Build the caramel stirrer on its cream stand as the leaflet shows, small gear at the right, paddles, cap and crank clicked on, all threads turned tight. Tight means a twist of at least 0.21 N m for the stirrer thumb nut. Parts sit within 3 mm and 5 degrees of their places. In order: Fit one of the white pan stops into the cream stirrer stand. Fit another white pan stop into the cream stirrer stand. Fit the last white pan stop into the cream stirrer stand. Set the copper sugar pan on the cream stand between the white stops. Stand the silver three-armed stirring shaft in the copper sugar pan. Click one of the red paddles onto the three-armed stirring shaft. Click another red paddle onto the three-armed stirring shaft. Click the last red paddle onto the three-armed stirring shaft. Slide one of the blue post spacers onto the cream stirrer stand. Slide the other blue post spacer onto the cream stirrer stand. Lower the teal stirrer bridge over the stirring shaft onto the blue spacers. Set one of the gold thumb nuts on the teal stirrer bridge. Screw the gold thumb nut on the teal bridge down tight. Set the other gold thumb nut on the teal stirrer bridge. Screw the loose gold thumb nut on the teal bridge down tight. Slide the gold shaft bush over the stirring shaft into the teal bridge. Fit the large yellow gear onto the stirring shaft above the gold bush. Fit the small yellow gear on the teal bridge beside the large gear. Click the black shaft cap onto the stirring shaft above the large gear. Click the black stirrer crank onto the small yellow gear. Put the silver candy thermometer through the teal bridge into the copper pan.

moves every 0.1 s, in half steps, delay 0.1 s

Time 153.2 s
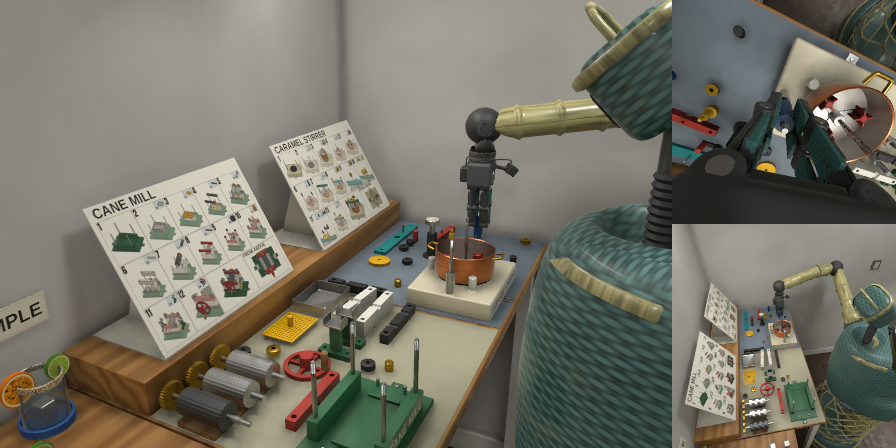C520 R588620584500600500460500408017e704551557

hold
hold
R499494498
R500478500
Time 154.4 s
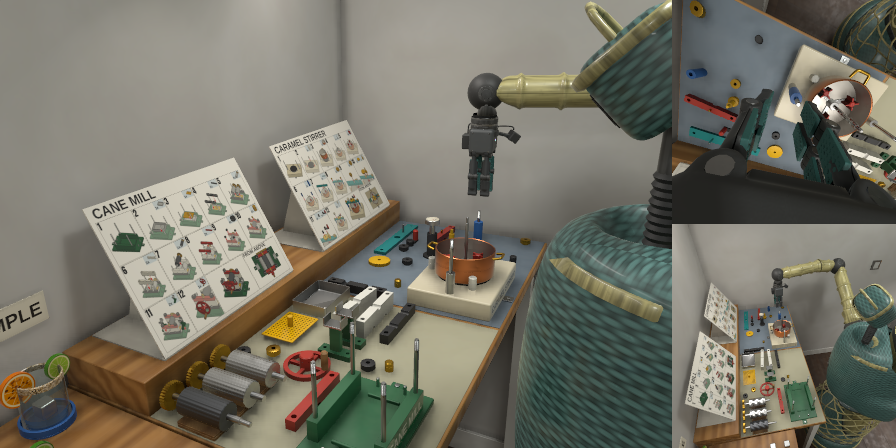C520 R590597591500600500460500408038e704544554

R519470576
R522482586
R523490592
R521500589
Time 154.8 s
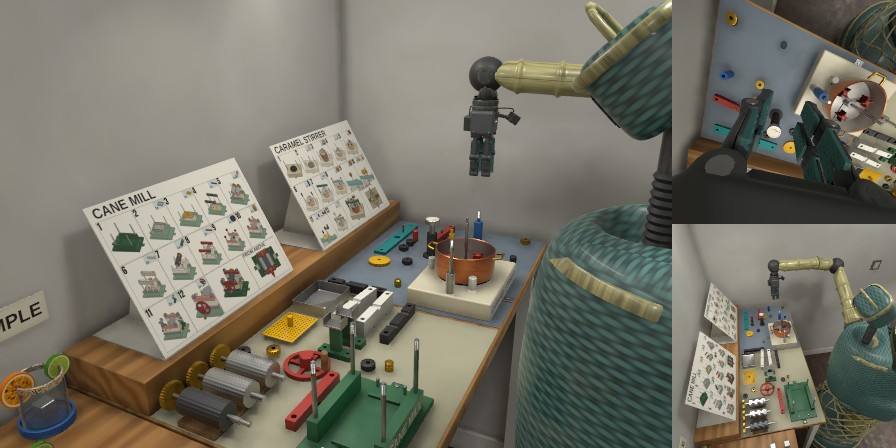C520 R595589610500600499460499408038e700544556

R520510583e482514517
R518522575
R516532568
R513544559
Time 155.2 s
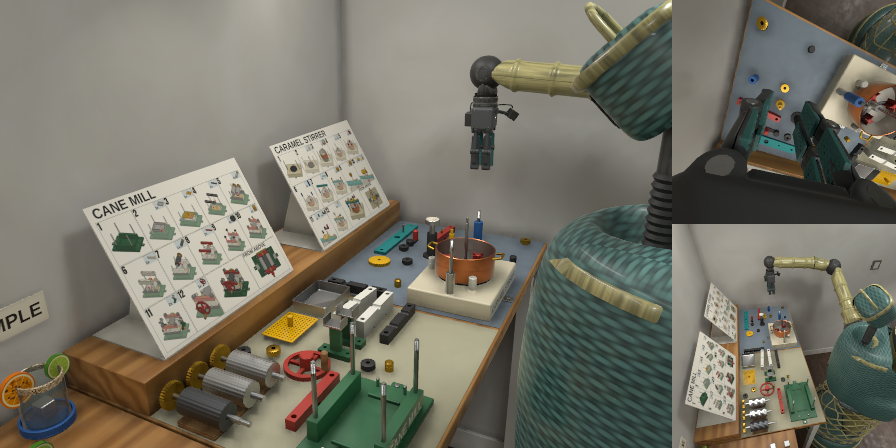C520 R599592628500600499460499408037e696547559

R511552551
R510566544e495528516
R509576538e496532518
R507586530e500534516
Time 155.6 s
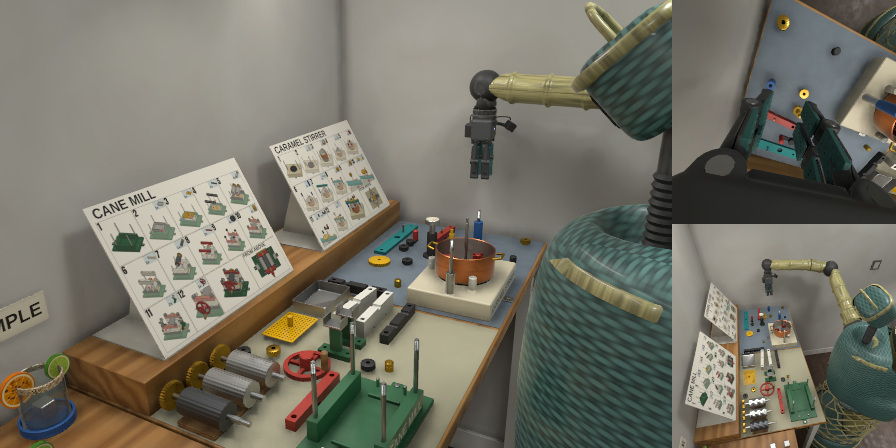C520 R602603638500600499460499408038e694551562

R505592522e501536515
R503596514e503536514
R502594508e503536514
R500578504
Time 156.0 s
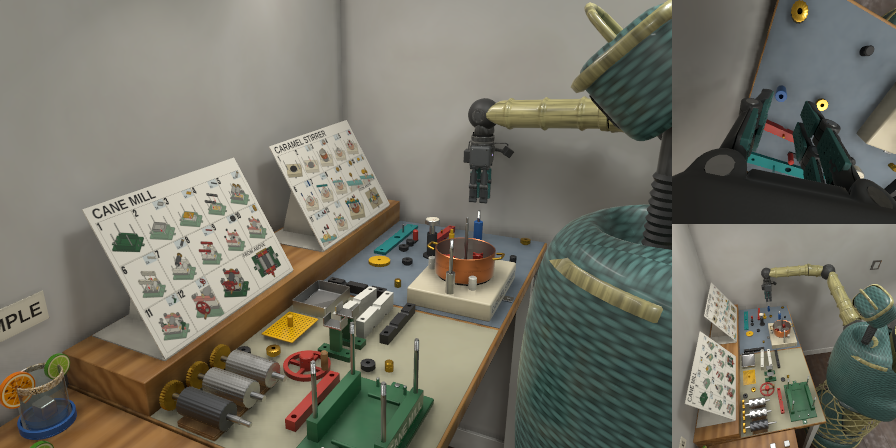C520 R603625644500600499460499408038e694560566

R500556500
R499526498
R499506498
hold
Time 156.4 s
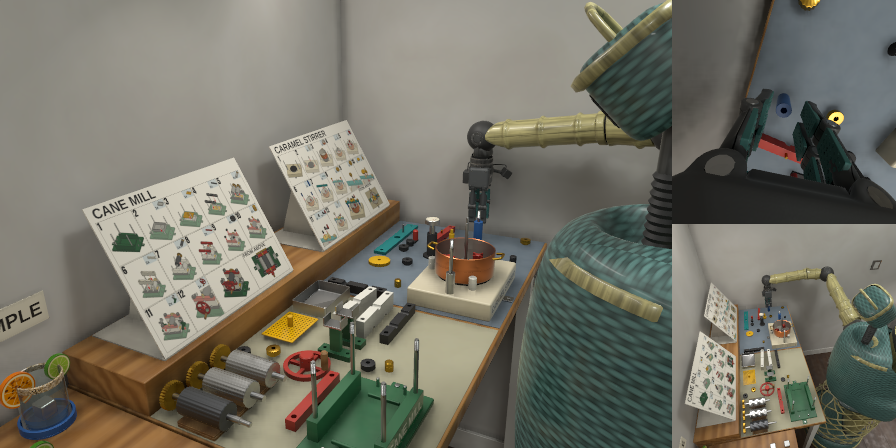C520 R603636644500600500460500408038e694563567

hold
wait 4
R497518499
R496538497
R497544499
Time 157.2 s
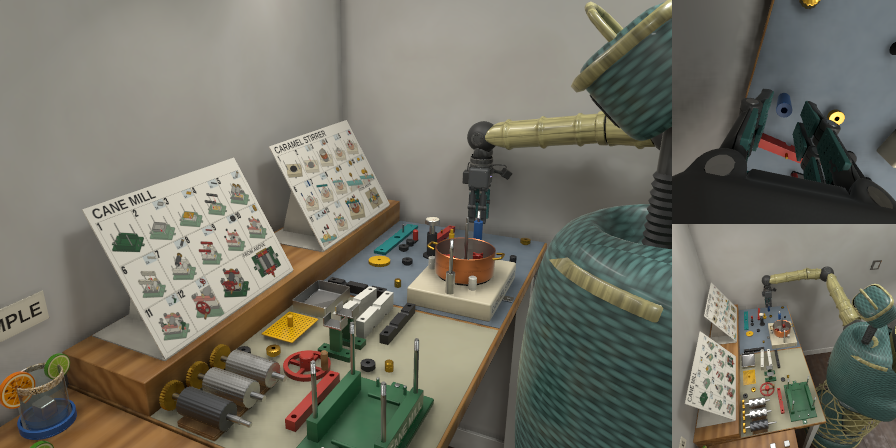C520 R603638644500600500460500408037e694564568

R499538498
R499522498
R499506498
hold
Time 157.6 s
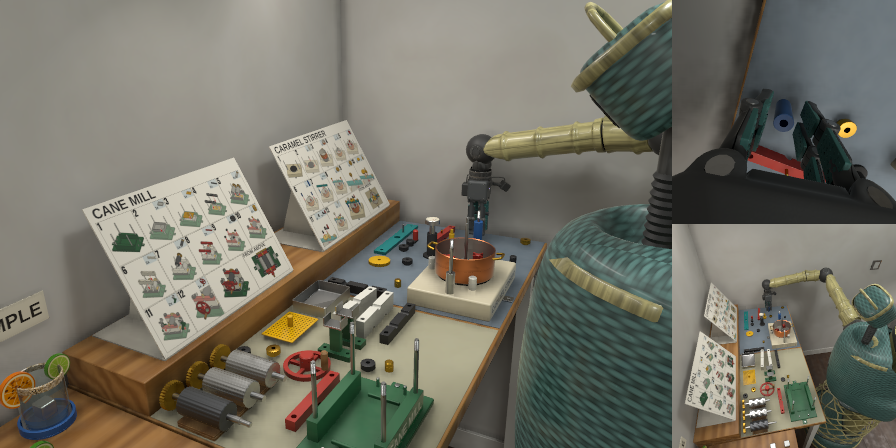C520 R603645644500600500460500408038e693565569

R499498498500500500474
hold
hold
hold
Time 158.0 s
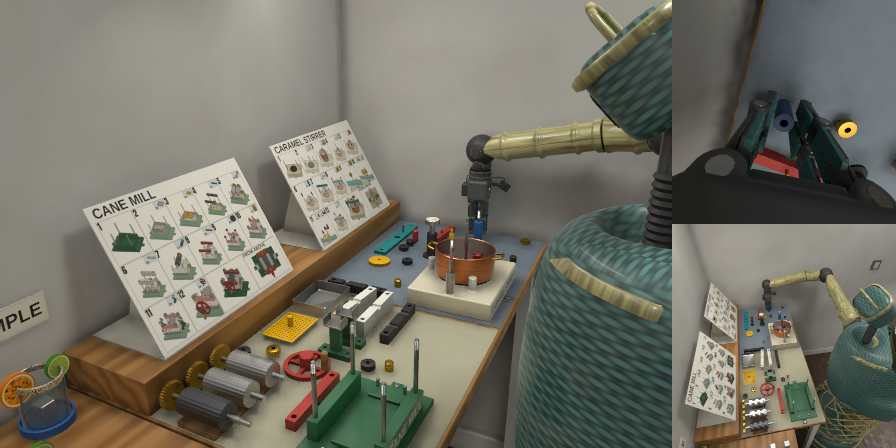C520 R603645644500600499460499408017e693565569

R499494498
R499476498e504500498
R499454498e504492495
R498430496e504478491
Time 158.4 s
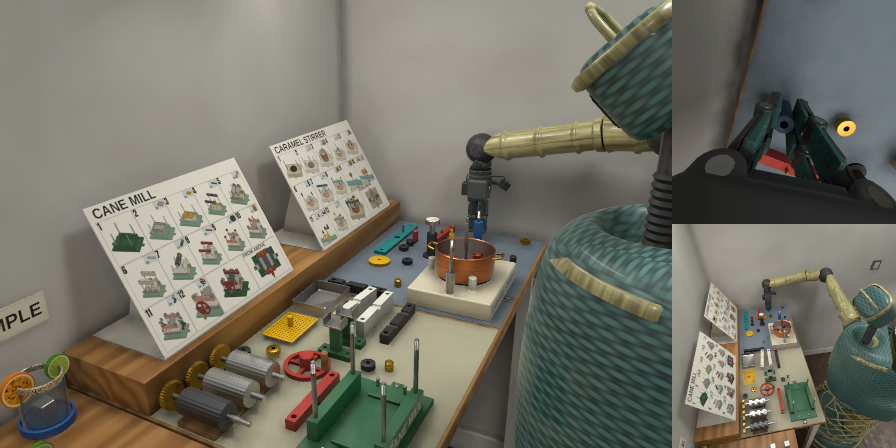C520 R602643644500600500460499408017e694565568

R497410495e501470488
R494400489e500466487
R494400485e500464484
R491402480e499464485
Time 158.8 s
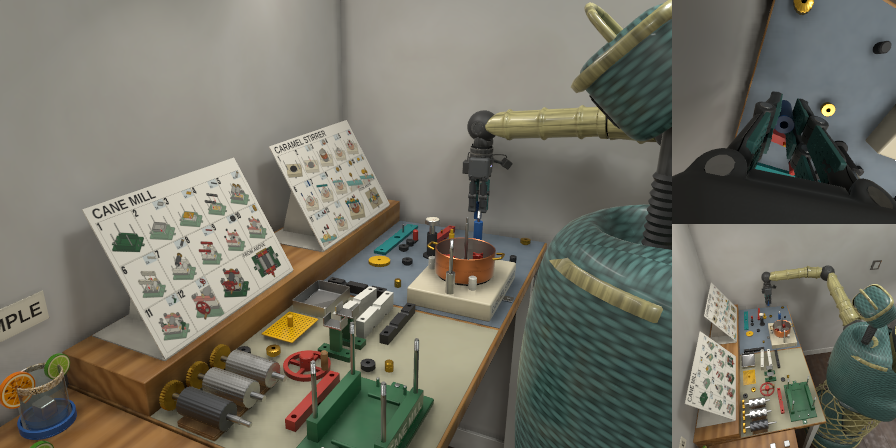C520 R602626643499600500460500408017e694559566

R487410473e499468485
R486420466e500470487
R485430463
R483438457
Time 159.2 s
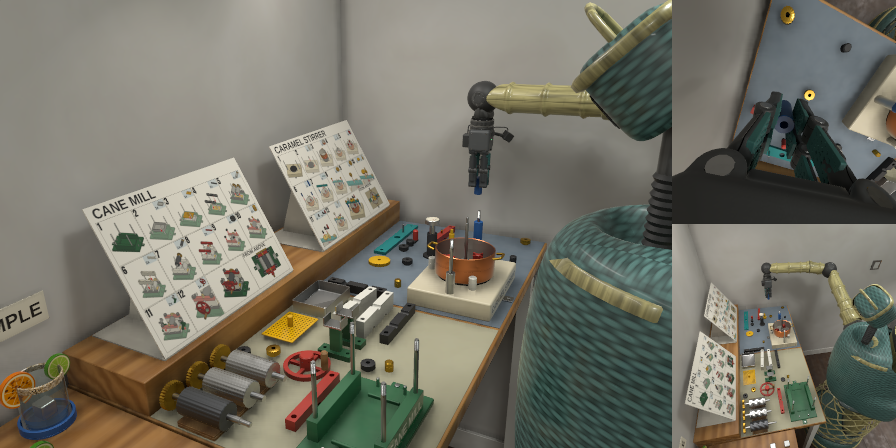C520 R600604636500600500460500408017e694550562

R480448450
R478458442
R476470438e508486489
R472482431e509490491
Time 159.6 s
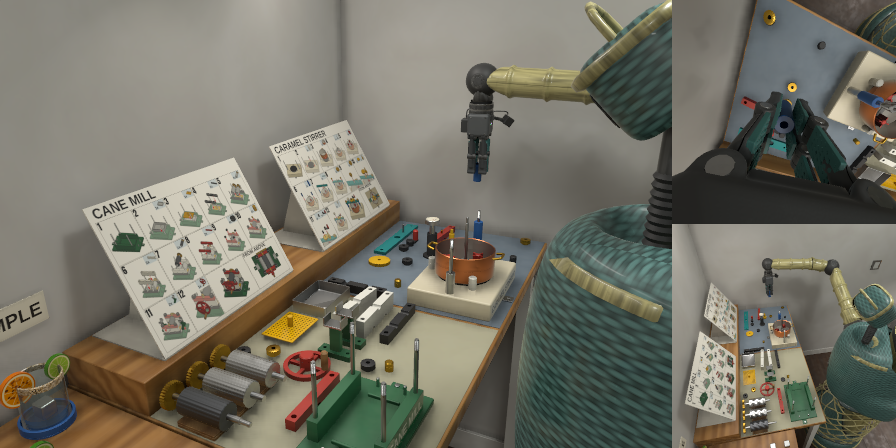C520 R595594625500600500460500408017e696545559

R469488421e508488489
R466494412e508488489
R462498405e506488490
R460498401e501484490
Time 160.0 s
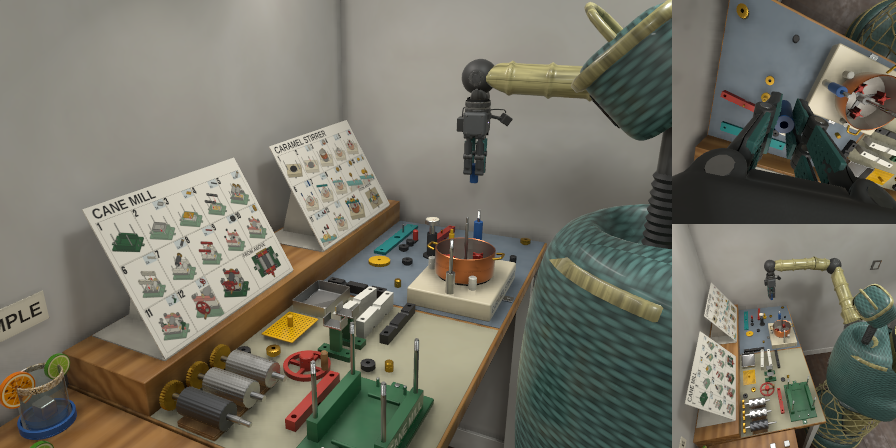C520 R589592607500600500460501408017e697542556

R460498401e497482490
R462498400e493480490
R462498400e490478490
R462500400e486476491
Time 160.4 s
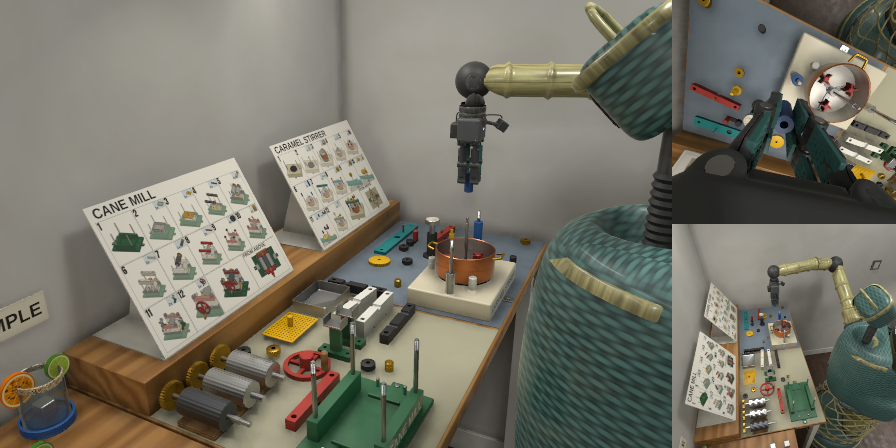C520 R580592586500600501460501408017e696538554

R461500403e482474492
R460498401e476472490
R460500401e472472490
R460502401e468470492
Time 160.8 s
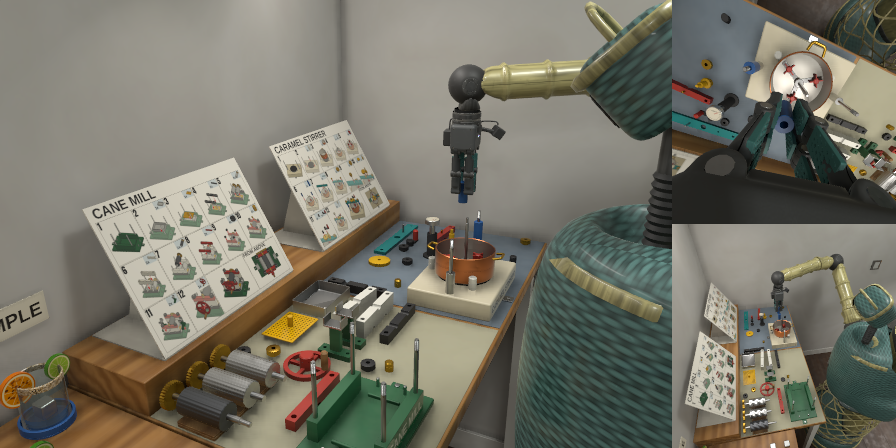C520 R572592564500600501460501408017e691531552

R461506403e466468491
R463514406e464470492
R466522416e463476495
R475528441e470486500
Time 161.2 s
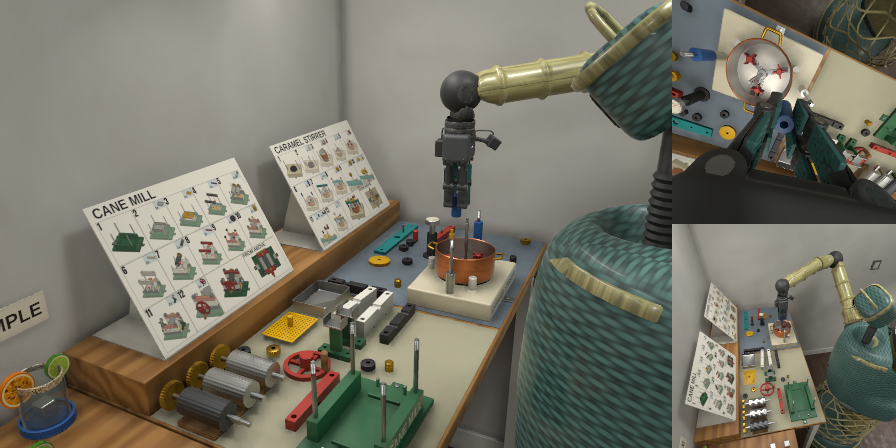C520 R564594544500600501460501408017e683525550

R485530465e481496503
R494520485
hold
R499500498
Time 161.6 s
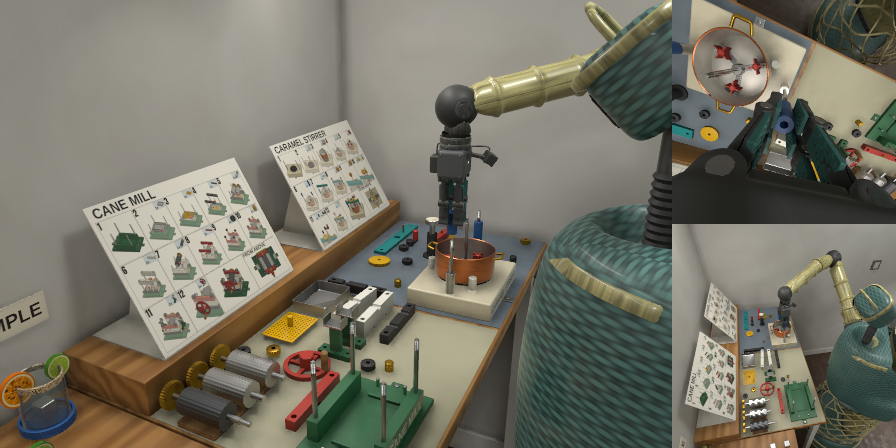C520 R562599537500600500460500408017e680524550

hold
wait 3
R498502501
hold
hold
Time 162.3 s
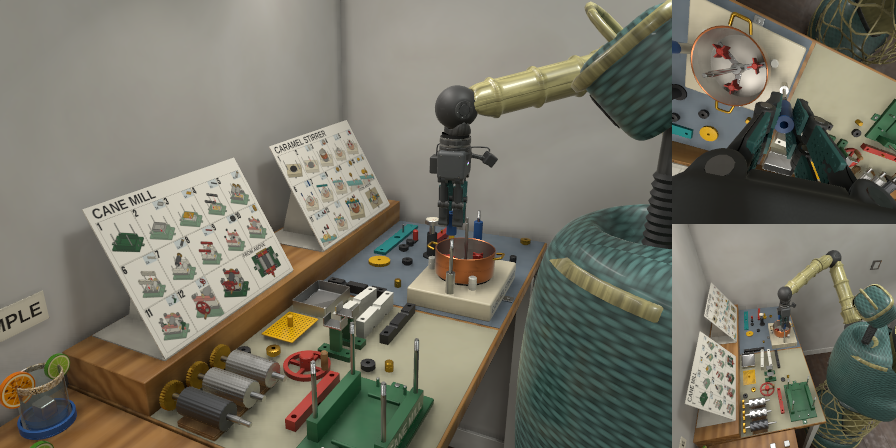C520 R562599537500600500460500408017e680524550

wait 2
R502504499
R504508498
R503510496
R501510497
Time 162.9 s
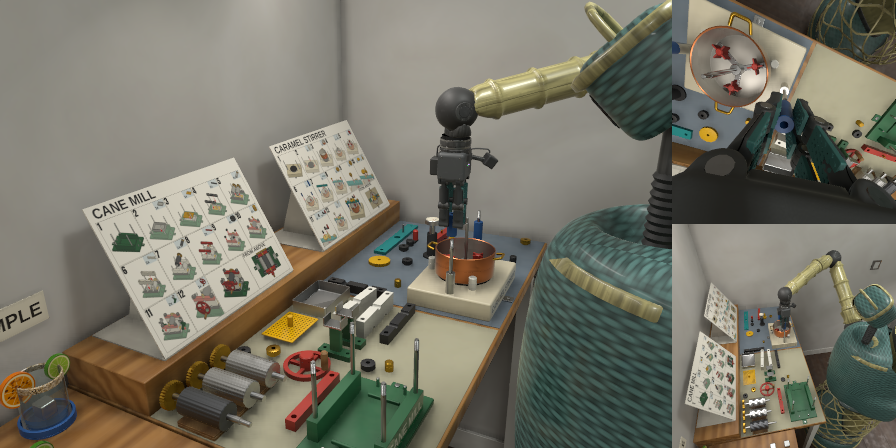C520 R562601537500600500460500408017e680525550

R500512500
R498512501
R498510501
R500512500
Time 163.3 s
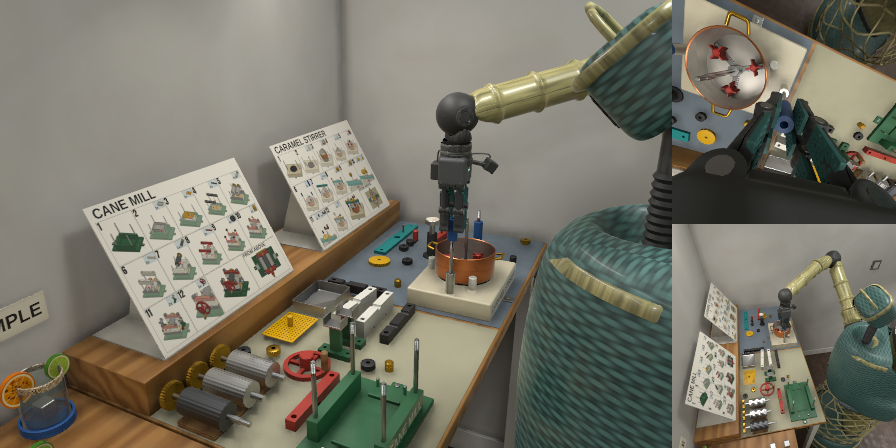C520 R562603537500600499460499408017e680525551

R500508500
hold
hold
R500520500e498508508
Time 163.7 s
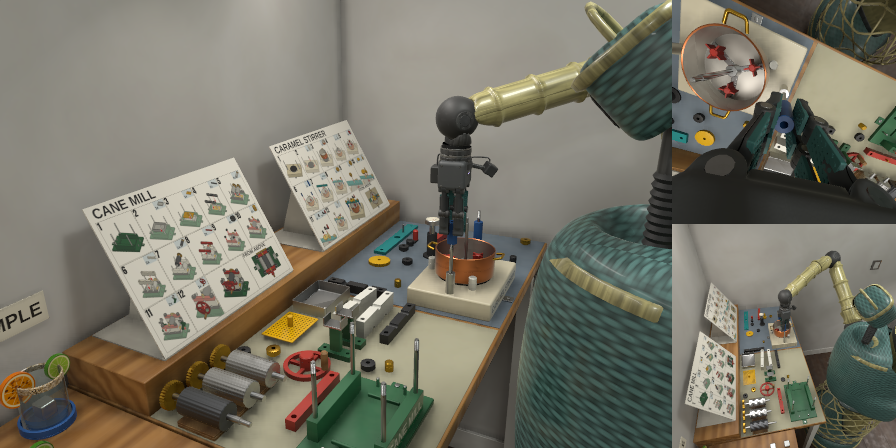C520 R562604537500600499460499408017e680525551

R500542500e491514514
R500560500e488518516
R500566500e486518517
R500558500e488516516
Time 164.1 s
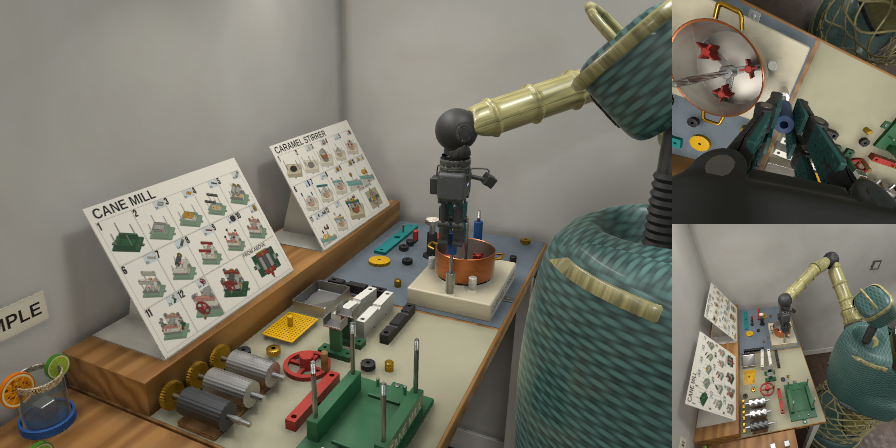C520 R562614537500600500460500408017e677529555

R500540500500500500515e491512512
R500520500
R500506500
hold
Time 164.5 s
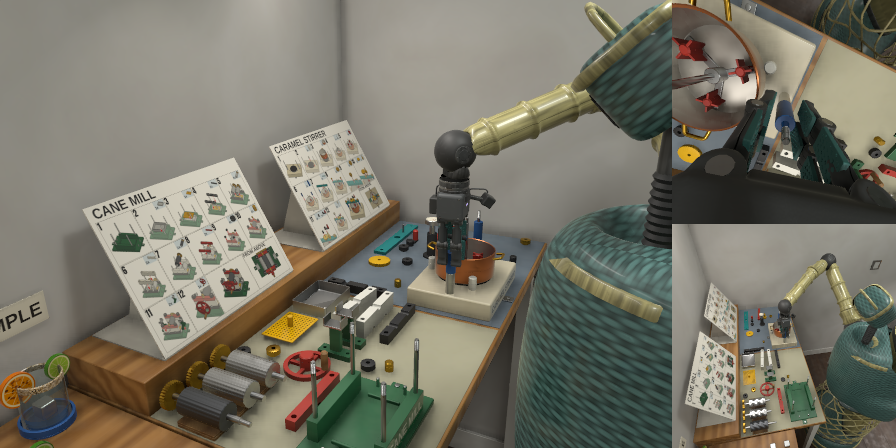C520 R562622537500600499460500408032e676530556

R499496498
R497478499
R498456501500500500520
R499438503500504500500
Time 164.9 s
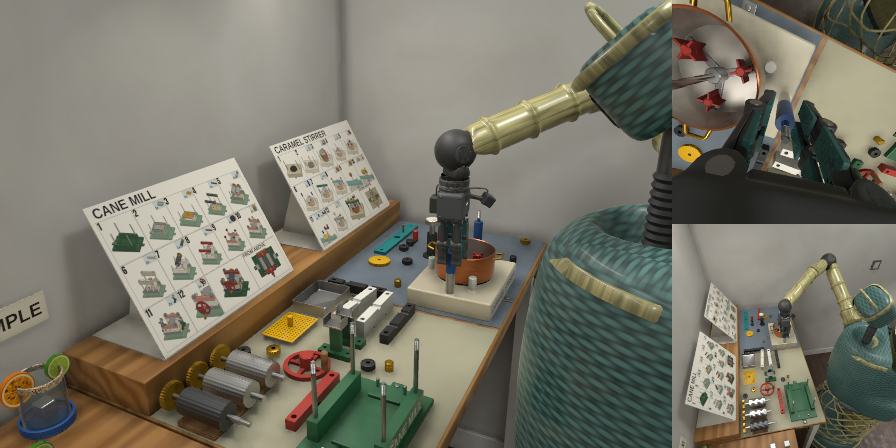C520 R562620537500600499460499408032e676530556

R499432507500510500500e516482483
R497432520500516500500e514486483
R496438534500520500500e510486485
R494448549500524500500e505488488
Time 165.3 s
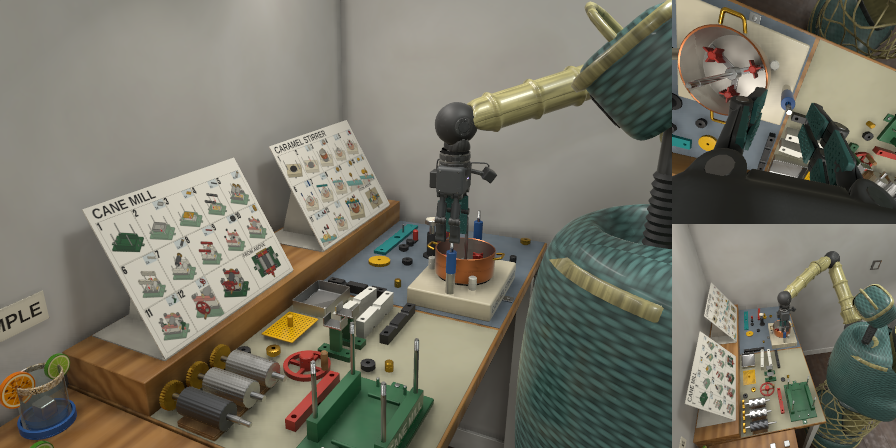C520 R562604540500600499452499412052e680525551

R493458563502524499500e500492496
R492470577502526499500e496498500
R489478590500530500500e490500503
R490488599500532500500e485504506
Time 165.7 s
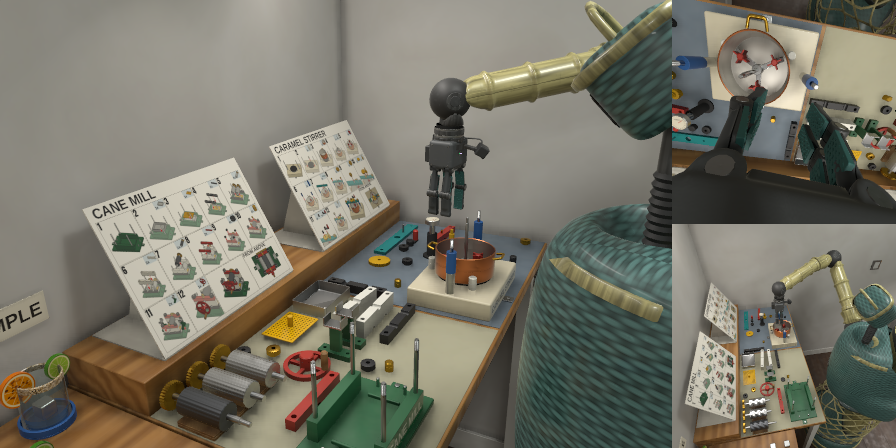C520 R560596555500600500436499423052e679524551

R490494603502532499500e480504509
R488500604502532499500e474506512
R488502604502532499500e471506513
R489502606502532499500e468506513
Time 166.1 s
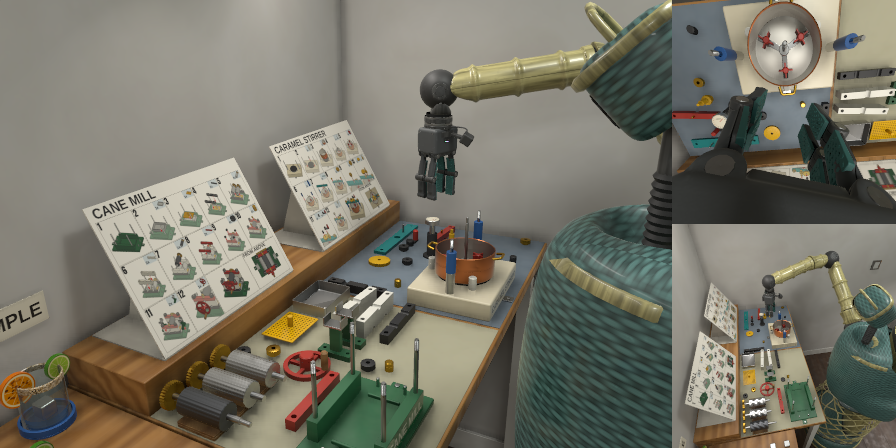C520 R558594575500600499421499439052e676525552

R489502606503534501500e464506513
R488500604503534501500e462508514
R488500604502532499500e457508517
R488502604502532499500e452510517
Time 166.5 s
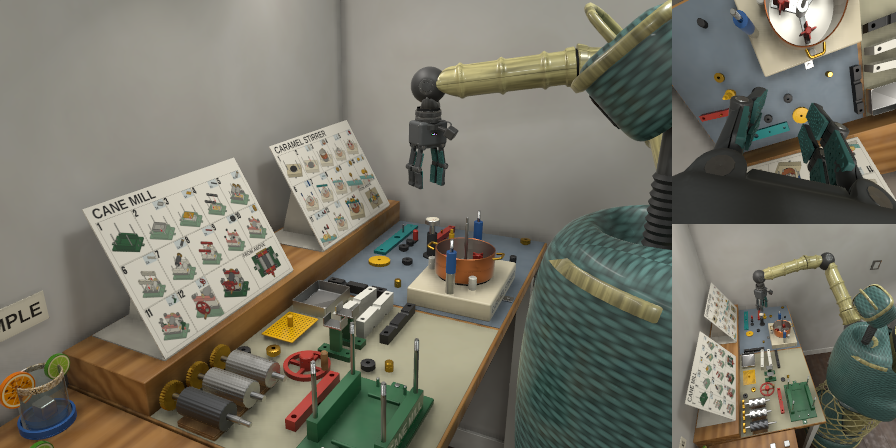C520 R556594601500600499407499463052e665528557

R488502604503534501500e449512516
R488502604504532500500e445516516
R488502604504532498500e440520519
R488506595502530499500e442524518
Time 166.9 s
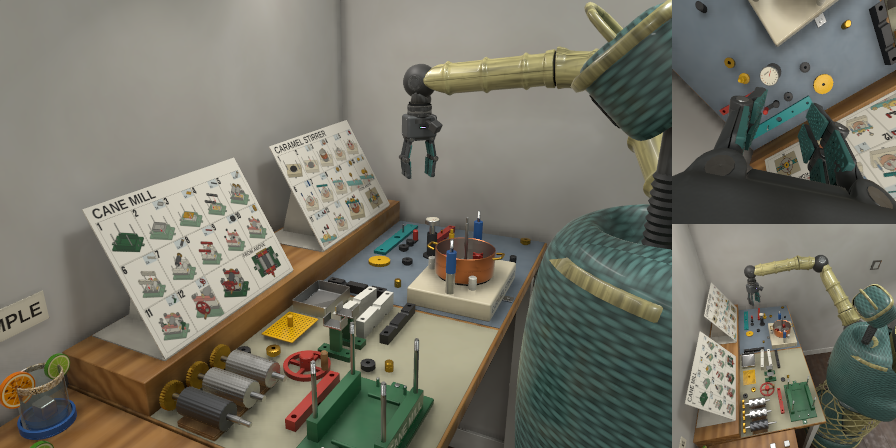C520 R554594624500600499401500487052e653532561

R489512585503528501500e446526518
R493522575503524501500e452528517
R490532567503524501500e455530518
R491544559502524499500e459534517
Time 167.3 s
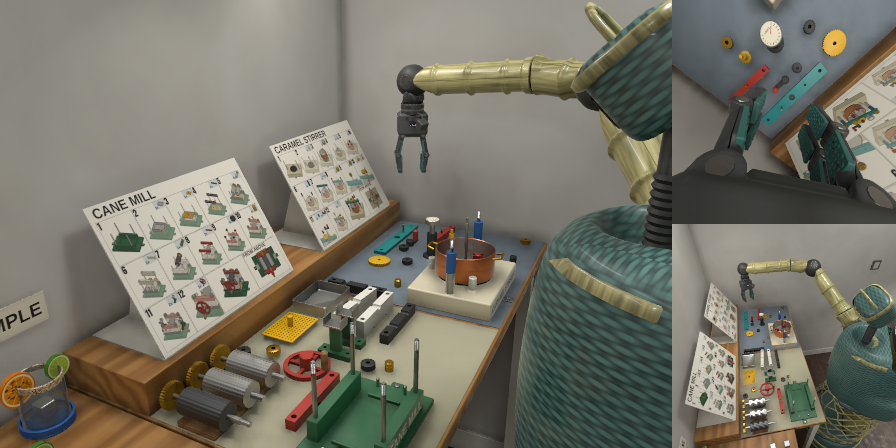C520 R552598642500600499400500507052e642538565

R492554552502524499500e464536517
R494564544502524499500e471538518
R495574537502524499500e475538516
R496586530503526501500e483540518
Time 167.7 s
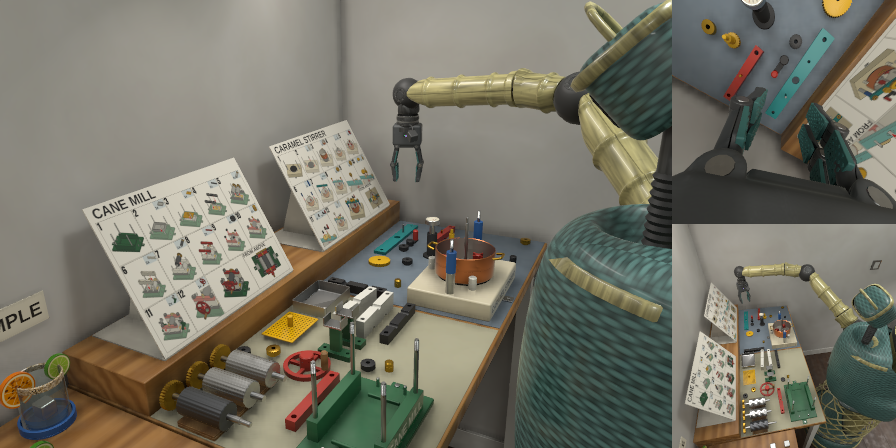C520 R551610653500600499403500526052e634546569

R496592522503530501500e487538518
R500590516502530499500e490536515
R499584510502526499500
R497568504501516502500
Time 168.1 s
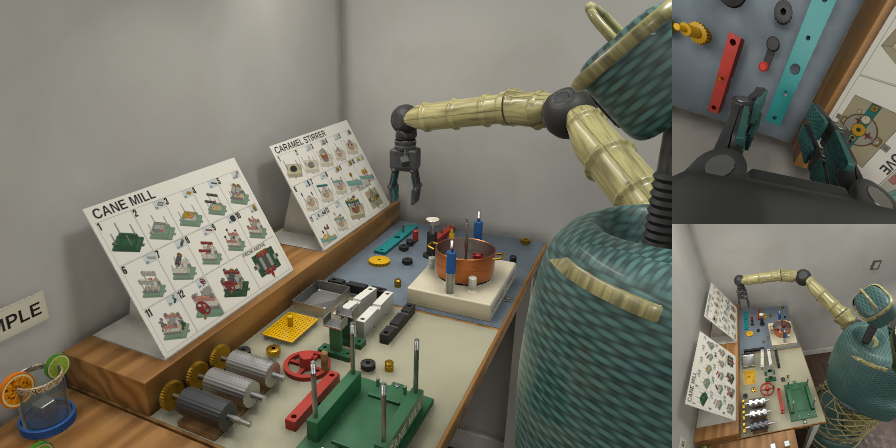C520 R550630658500600500411500546052e632555572

R500552500
R502526499
hold
hold
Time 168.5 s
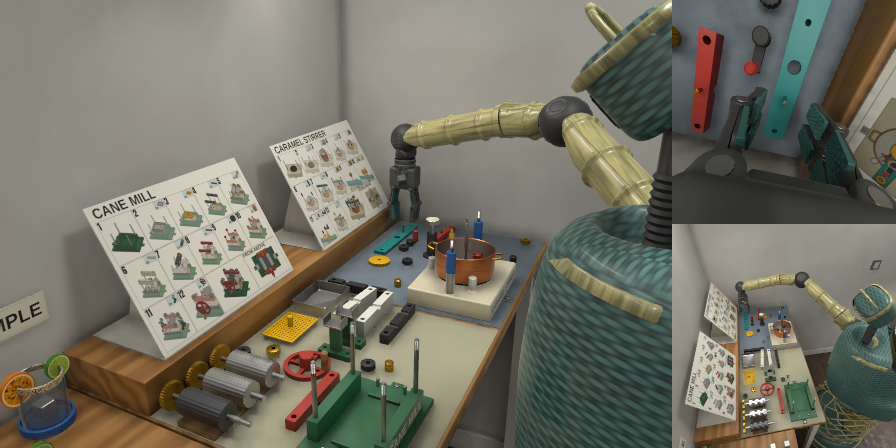C520 R550639659499600500414500550052e632557573

hold
hold
R499514498
R501528497
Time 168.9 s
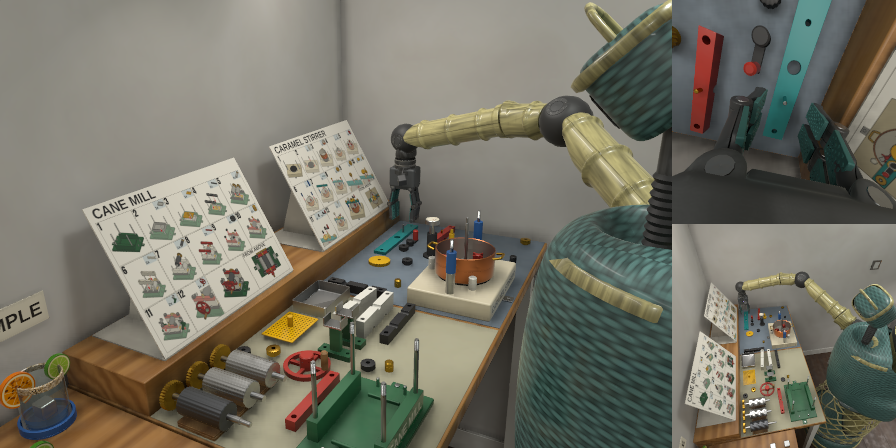C520 R550639658499600500413499550052e632557574

R501542497
R499546498e500522509
R499540498e500520509
R500528500e498514505
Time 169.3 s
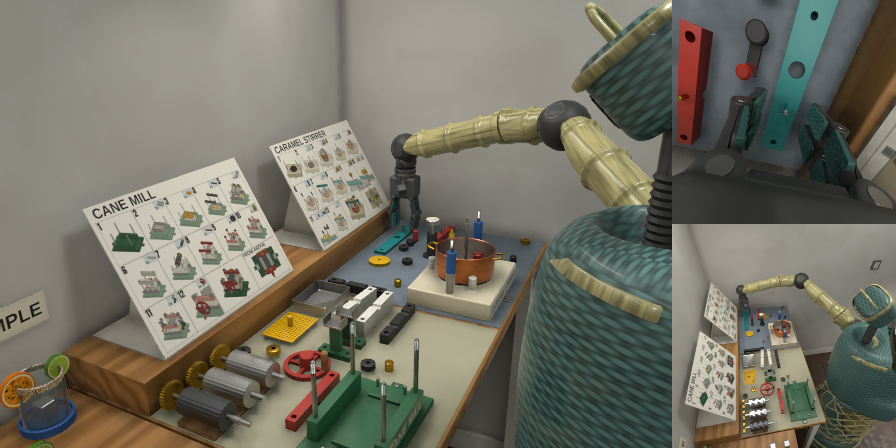C520 R550649658499600499414500550052e632561575

R499514498e499508503
Re502500499
hold
R499498498500500500474
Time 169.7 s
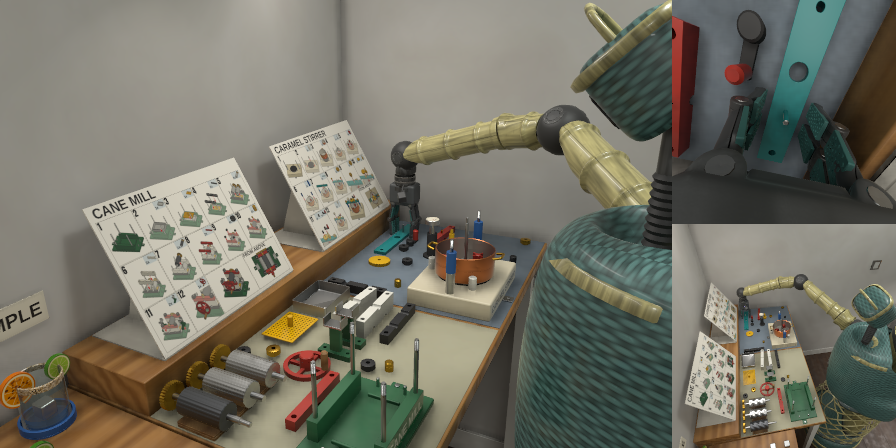C520 R550652658499600500413500550052e632562575

hold
R500498500
hold
R500494500
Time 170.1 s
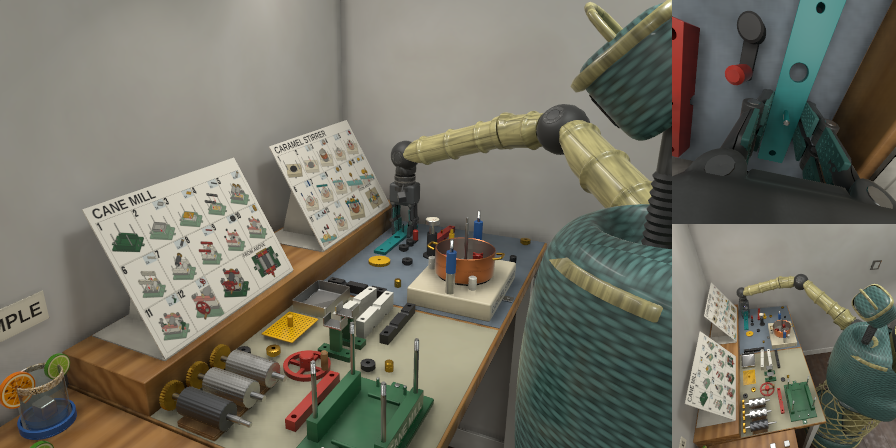C520 R550651658499600500414500550035e631562575

R499476498
R501450497
R500422496e508470489
R501402493e509462486
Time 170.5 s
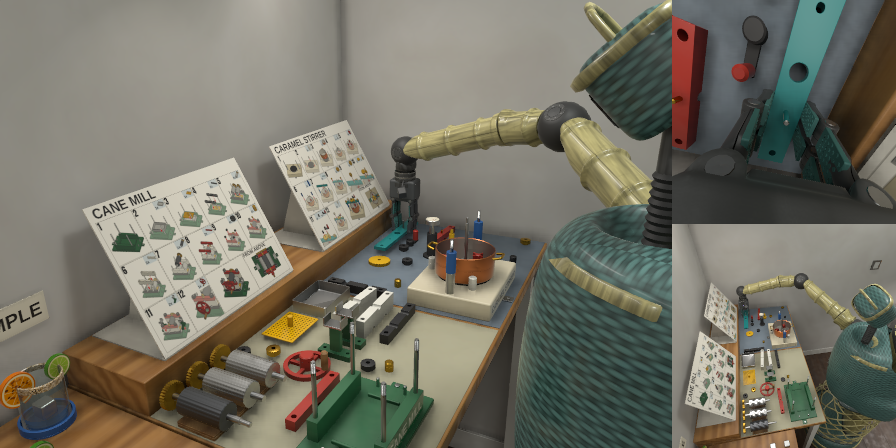C520 R550644658499600500413499550035e632557574

R504392486e511454483
R506392481e514450479
R507398476e516452480
R509406470499498498500e520452478
